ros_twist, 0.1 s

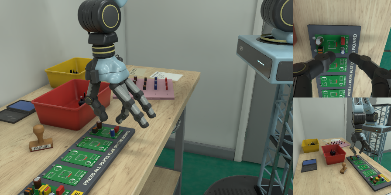R 628 267 81, -5 2 -100, -94 33 6, 27, tips 0 -26 176, 30 113 166, 0 24 178, -30 114 166. Camera 507 962 431, 2 -92 -39, -100 -2 0

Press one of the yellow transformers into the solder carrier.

twist: {linear: {x: 0.001, y: -0.159, z: 0.076}, angular: {x: -0.02, y: 0.04, z: -0.34}}
gripper: {position: 0.027}
thumb: {thumb_x: 0.000, thumb_y: 0.000, thumb_z: 0.000}
index: {index_x: 0.000, index_y: 0.000, index_z: 0.000}
middle: {middle_x: 0.000, middle_y: 0.000, middle_z: 0.000}
ring: {ring_x: 0.000, ring_y: 0.017, ring_z: -0.007}
